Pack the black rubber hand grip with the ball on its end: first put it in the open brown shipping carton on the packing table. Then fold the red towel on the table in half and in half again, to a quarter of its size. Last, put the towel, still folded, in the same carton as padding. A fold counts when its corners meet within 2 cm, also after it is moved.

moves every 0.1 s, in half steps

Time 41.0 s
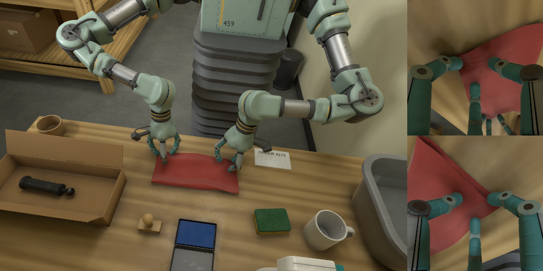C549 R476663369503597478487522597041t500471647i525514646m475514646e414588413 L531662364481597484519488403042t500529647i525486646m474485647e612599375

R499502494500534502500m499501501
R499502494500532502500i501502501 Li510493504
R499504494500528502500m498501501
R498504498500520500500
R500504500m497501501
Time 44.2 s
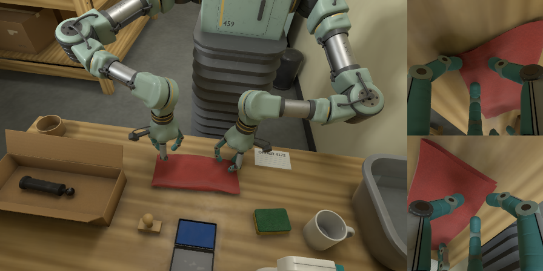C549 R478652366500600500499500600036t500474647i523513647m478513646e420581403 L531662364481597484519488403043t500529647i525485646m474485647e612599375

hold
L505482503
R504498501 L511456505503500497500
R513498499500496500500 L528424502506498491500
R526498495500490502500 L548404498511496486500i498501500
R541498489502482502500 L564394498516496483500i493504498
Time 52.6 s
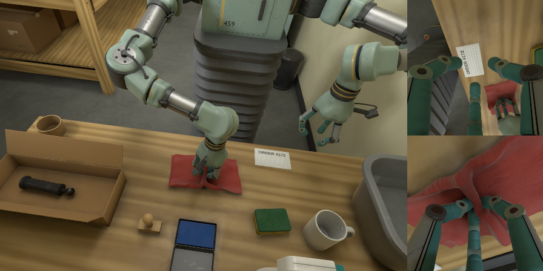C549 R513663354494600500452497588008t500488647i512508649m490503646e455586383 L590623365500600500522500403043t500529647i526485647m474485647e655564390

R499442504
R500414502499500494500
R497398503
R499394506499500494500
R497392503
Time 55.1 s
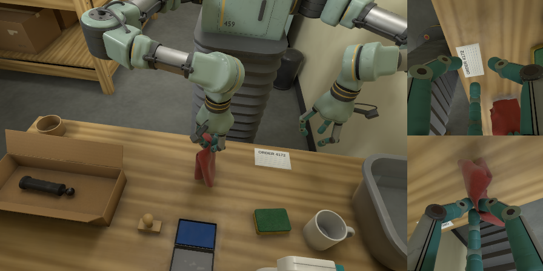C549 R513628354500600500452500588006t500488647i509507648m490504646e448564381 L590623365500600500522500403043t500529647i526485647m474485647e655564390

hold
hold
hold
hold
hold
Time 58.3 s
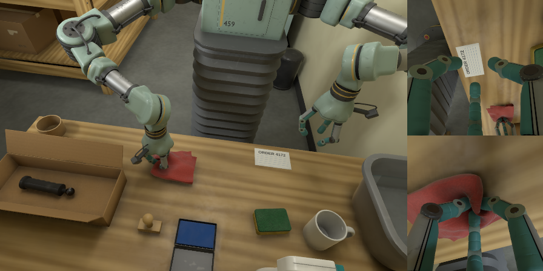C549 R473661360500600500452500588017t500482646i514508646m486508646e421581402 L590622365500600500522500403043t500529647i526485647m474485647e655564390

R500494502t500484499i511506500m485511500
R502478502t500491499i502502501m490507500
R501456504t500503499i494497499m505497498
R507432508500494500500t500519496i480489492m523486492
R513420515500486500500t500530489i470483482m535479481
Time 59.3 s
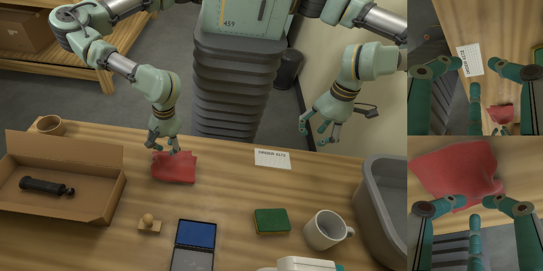C549 R480647366500600500432500573030t500475647i520511646m480511646e420572400 L590622365500600500522500403043t500529647i526485647m474485647e655564390

R544502544500456500500t500499500
R544508544500456500500
R542510542500458500500
R537510537500462500500
R530508531500470500500
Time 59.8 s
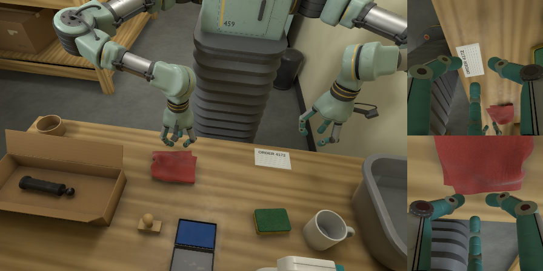C549 R489649375500600500413500550035t500475647i522513647m478513647e424572396 L590622365500600500522500403043t500529647i526485647m474485647e655564390

R518504520
R508502510500490500500
R501500504
hold
hold
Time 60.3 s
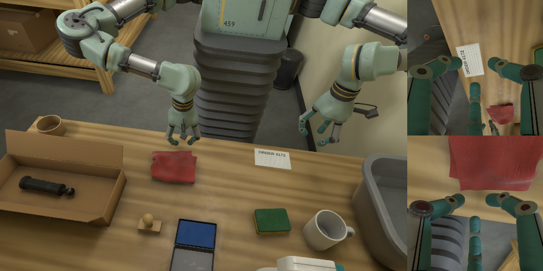C549 R491650377500600500409500542035t500475647i522513647m478513647e426573395 L590622365500600500522500403043t500529647i526485647m474485647e655564390

R499516504500502500500
R499538506
R498560510
R498570510
R498564510
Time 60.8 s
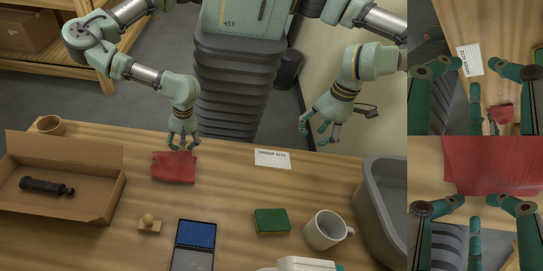C549 R491660378500600500409500542035t500475647i522513647m478513647e426578396 L590622365500600500522500403043t500529647i526485647m474485647e655564390

R498552508
R499530506
hold
Rt500499500
R497506503
Rt500498501
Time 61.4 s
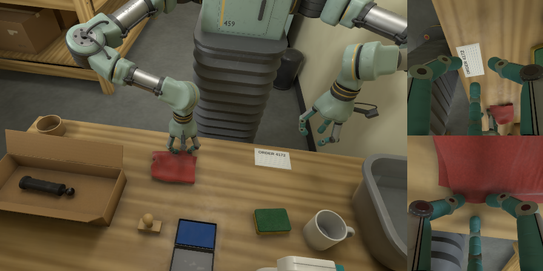C549 R491664378500600499409500542035t500475646i522513646m478513647e427582397 L590622365500600500522500403043t500529647i526485647m474485647e655564390

hold
Rt500504501i497497501m504498500
R495506503
R493506503t500505500i496497500m505498500
R491506502502502500500t500505500i496497500m505498500
R489506502t500505500i496497500m504498500
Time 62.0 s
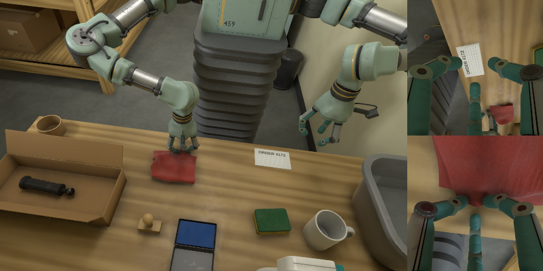C549 R491664378500600499409500542024t500480646i518510646m482510647e427582397 L590623365500600500522500403043t500529647i526485647m474485647e655564390

R489506502t500504500m504497500
R489506502t500504500i496498500m504497500
R489506502t500504501m504498500
Ri497499501m505498500
R490506500t500504501i497499501m505498500
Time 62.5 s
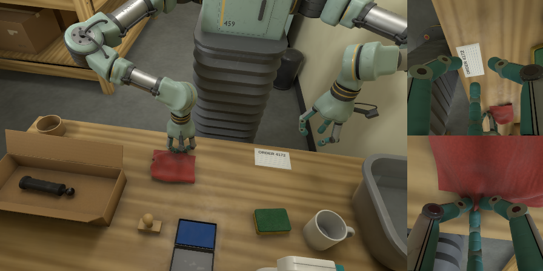C549 R489664378500600500410500543012t500487646i513507646m487507647e426582398 L590622365500600500522500403043t500529647i526485647m474485647e655564390

R489506502t500504501i497498501m505498500
R489506502t500504500i496498500m505497500
R491504502t500499500i496498500m505497500
Ri496497500m505496499
R493502503i495497500m506496499
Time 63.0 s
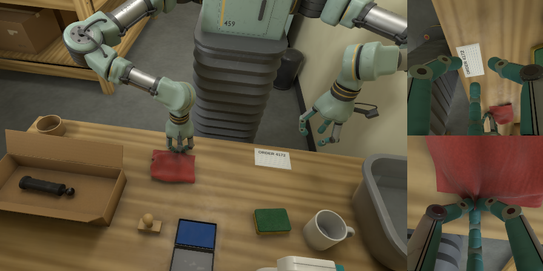C549 R488664377500600500410500543003t500489647i509504647m492504648e425581398 L590622365500600500522500403043t500529647i526485647m474485647e655564390

R495500503i497499500m503499499
R496488501t500513493i485493490m517492489
R496468499t500525485i472486477m530485475
R495448495t500532478i464481464m538480462
R492434490
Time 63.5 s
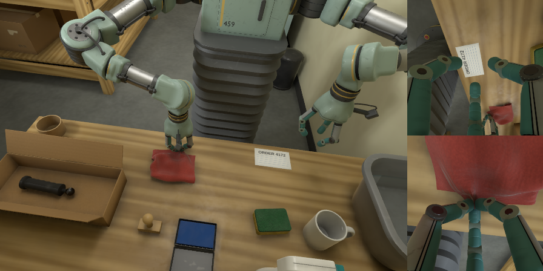C549 R488662377500600500410500543000t500491646i508503647m494503647e424579398 L590623364500600500522500403043t500529647i526485647m474485647e655564390

R490442490
R493460492m535479463
hold
R498492500
hold
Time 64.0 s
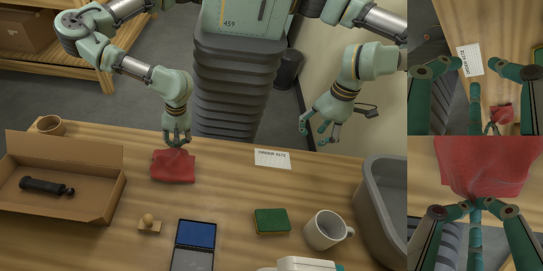C549 R486653375500600500410500543000t500492646i509502647m496503647e423574398 L590622365500600500522500403043t500529647i526485647m474485647e655564390

hold
hold
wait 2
R496490491499490496500 L471504502500508500500t500497500i496502499m504502499
R491482477500480492500 L440510501500516500500t500489497i487508495m514508495
R486472462501470488500 L406520500500528500500t500496499i495503498m505503498
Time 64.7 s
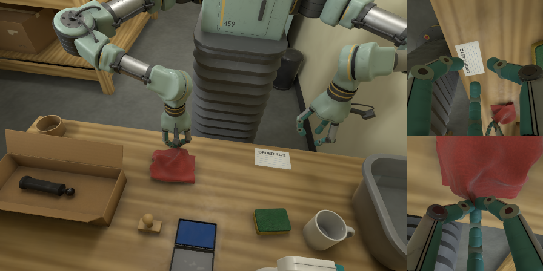C549 R486652374501600500408501539000t500492646i509502647m497503646e422573398 L586623365500600500519500402034t500525646i521488646m479488646e653564388

R482466453501462484500i463482465m534480464 L384524499500534500500t500489496i487508494m513508494
R479464446502458482500m530480467 L371528500500538500500t500504502i505497503m494497503
R479466444502456482500 L364528503500540500500
R480474442502456482500 L364528503500540500500
R481480438504456482500m529480468 L367526501500540500500
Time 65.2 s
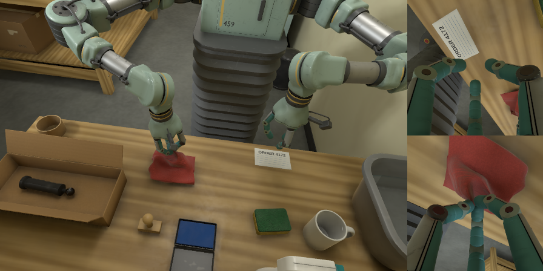C549 R482646363512599504401512512000t500492646i511500647m502503644e420568400 L561629364500600500493500400034t500525647i521488646m479488647e630568373

R481490436506456483500 L369528502500540500500t500501500m499499500
R482496435506456483500t500524482m520481475 L369528502500540502500
R482504431506456483500t500514488i471501478m511479482 L367528501500538502500
R482510431505456485500t500511491i474502482m507479485 L367528501500538502500
R487514438505462487500t500511492i472501480m508478484 L369534502500538502500
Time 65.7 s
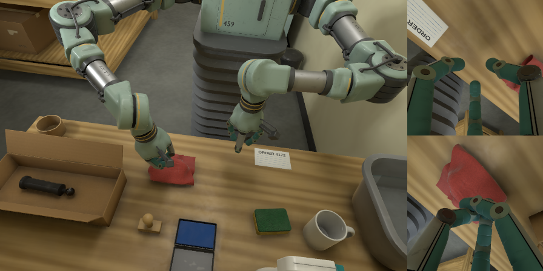C549 R478646349522597514405524482017t500510636i503484639m521506633e425568395 L533635363500600501465501406036t500526647i522487647m478487647e603571365

R490512451504468491500t500486511i500518508m475496514 L372540503498538502500
R494508470503480495500t500485510 L382554507498536502500
Ri499518505m476495512 L394564509498534502500
L414564510500528500500
L435556508500522500500
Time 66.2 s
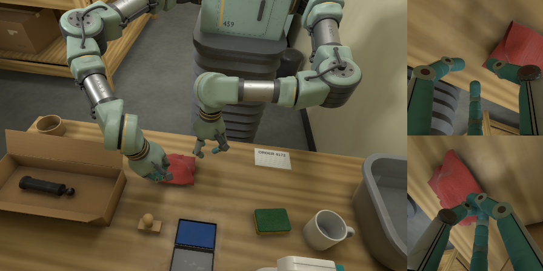C549 R477648342524595520409529470004t500502644i510489646m513506639e431570391 L509647364501600500443501418036t500526647i522487647m478487647e578577366

Rt500494503 L462534506
Ri494512501 L485518505
Rm483497507
hold
Ri494511501 L503498503500500502500
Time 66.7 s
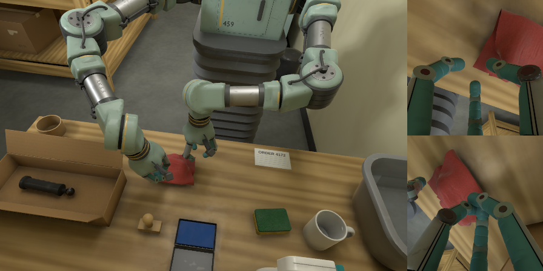C549 R477648342524595519409529469003t500501644i511490646m512506639e432570391 L504652364501600500439501421036t500526647i522487647m478487647e573580367

Rm484497507 L502496502
hold
hold
R503498503 L504496501
Rm485498507
hold
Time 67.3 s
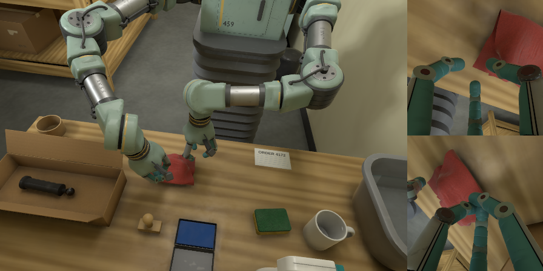C549 R477648342524595519409529469002t500499645i512492647m510506640e432570391 L504652364500600500439500421036t500526647i522487647m478487647e573580367

Ri493509500
Rm486497506
Rt500498501i491507499m488496505
Rm489496504
Rt500499500i490507498
hold
Ri490506498m490496504
Ri489506498
hold
Lt500519500i492505501m508505501
hold
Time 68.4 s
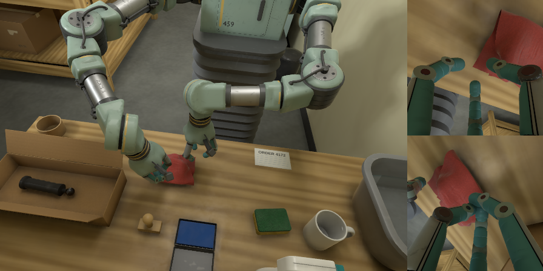C549 R477648342524595519409529469001t500499645i511492647m509507640e432570390 L504652364500600500439500421037t500530647i521488647m479488647e573580367

Li491505501m509505501
Li491505499m509505499
hold
hold
Li498501499
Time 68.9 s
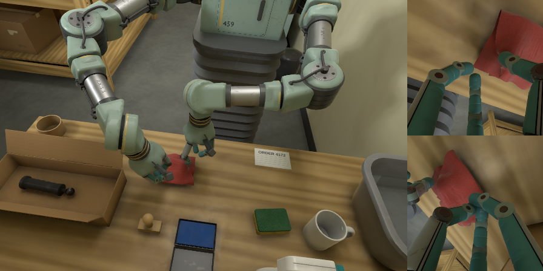C549 R477648342524595519409529469001t500499645i511492647m509507640e432570390 L504652364500600500439500421028t500545647i509495647m491495647e573580367

hold
hold
hold
Rm491497504
hold
L505498503
hold
Rt500498501
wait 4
Ri490504498m492500504
Rt500495501i492505498m490501504 L502500502500492502500
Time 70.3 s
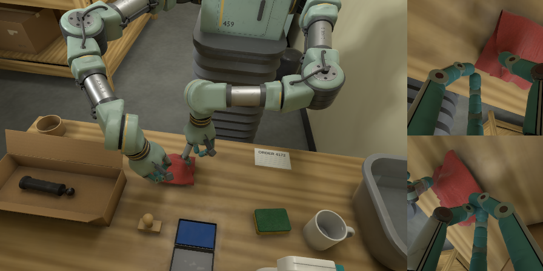C549 R477648342524595519409529469001t500499645i511492647m509507640e432570390 L504652364500600500439500421028t500545647i509495647m491495647e574580367

Rt500484502i501510500m481506506 L499502504502484502500
Rt500479501i510516500m472511506 L496504507501474504500
Rt500475503i513517501m472512505 L496504509503466507500
Rt500484501i511513500m482506501 L496504509503460507500
Ri506508500m490501500 L496506509504456509500
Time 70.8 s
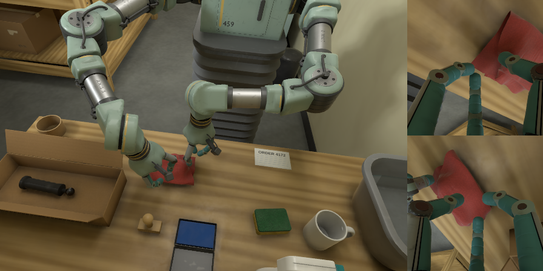C549 R477648342524595519409529469037t500472647i523509647m478517646e432570390 L503653366496600501457500410028t500545647i509495647m491495647e575583368

Rt500498500m496498501 L494508511504454509500
L494508511504452509500
Rt500501500i500501500 L493508513504452509500
Ri500501500m501499500 L494506511504452509500
L494506511504454509500
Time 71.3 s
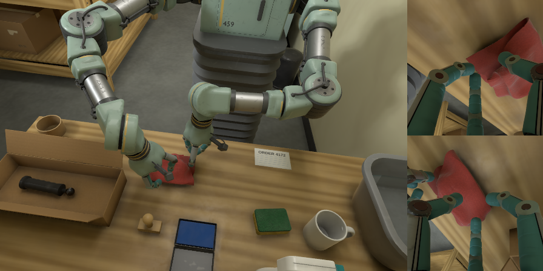C549 R477648342524595519409529469040t500472647i524513647m476516647e432570390 L501655367489599502489501401028t500545647i509495647m491495647e577590369

Rt500501500m500499500 L496508509503458507500
Rm500499500 L496526509503470505500e502542517
Ri500501500m500498500 L498542508502482502500
L499550504
L500542502500496502500
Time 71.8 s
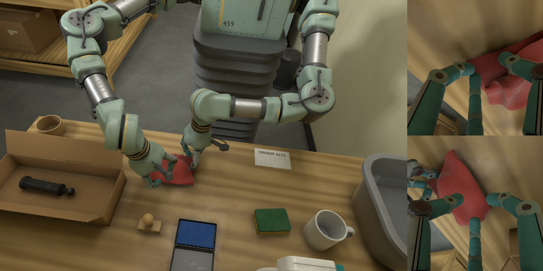C549 R477648342524595519409529469039t500473647i524514647m476514646e432570390 L500662368486599501506502400028t500545647i509495647m491495647e578597372

L502526502
hold
L503504503
hold
Lt500499500
hold
Lt500481500
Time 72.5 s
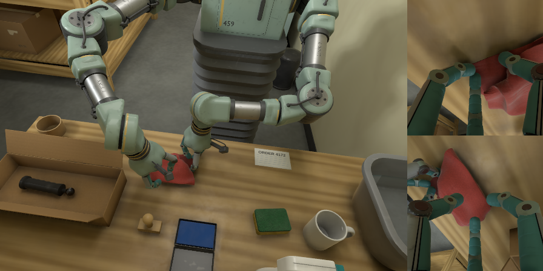C549 R477648342524595519409529469039t500473647i524514647m476513646e432570390 L500664368486599501507502400027t500545647i507496646m491495647e578600373

Lt500482501
hold
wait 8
L503504507
L503502507
hold
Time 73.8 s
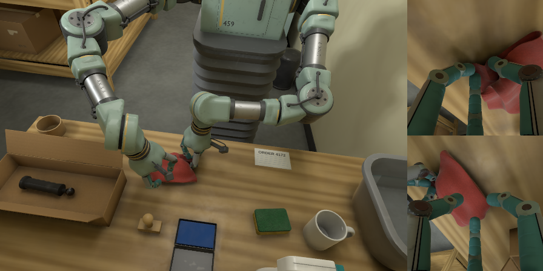C549 R477648342524595519409529469039t500473647i524514647m476513646e432570390 L499664368486599500507501400016t500529648i508496646m491495647e578599373

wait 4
L503502505498500500500
hold
hold
L503500505
hold
hold
L503500505500502500500
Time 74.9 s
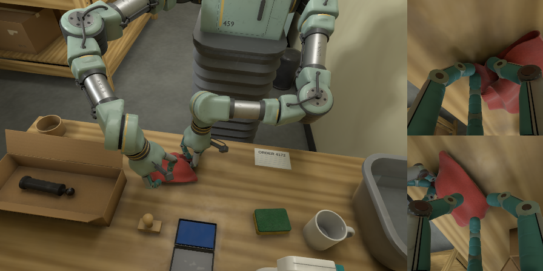C549 R477648342524595519409529469039t500473647i524514647m476513646e432570390 L499664368486599499507500400016t500528648i508496646m491495647e578599373

hold
hold
Lt500497500
Lt500493499
Lt500491499
Lt500492499
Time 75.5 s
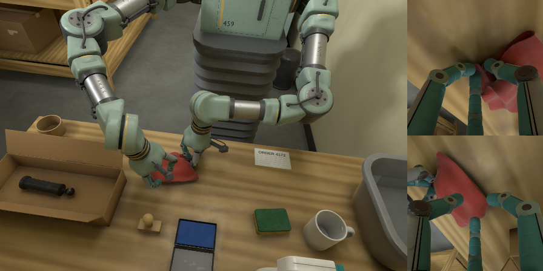C549 R477648342524595519409529469039t500473647i524514647m476513646e432570390 L499664368486599499507500400011t500522647i508496646m491495647e578599373

Lt500495499
hold
hold
Lt500487498
hold
hold
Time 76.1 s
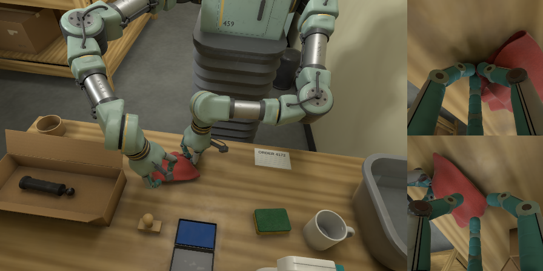C549 R477648342524595519409529469039t500473647i524514647m476513646e432570390 L499664368486599499507500400004t500511646i507495646m491494647e578599373

hold
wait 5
R501490504500508500500 L503494503
R501484506500516502500 L503486503
R496474509499528504500 L503476503
R495468513499536506500 L503468503
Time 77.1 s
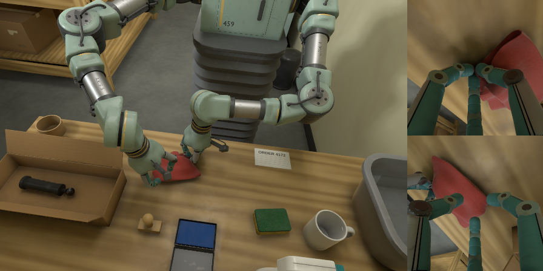C549 R477646342524595518407528476039t500473647i524514647m476513646e430569392 L500662368486599499507500400005t500510647i508494646m491493647e578598373

R492464517499544506500 L503460503
R492462517497546505500 L503454503
R492460517497548505500 L502446500500500498500
R493460515499548506500 L502442498
R493460515499548506500 L502440498500500498500
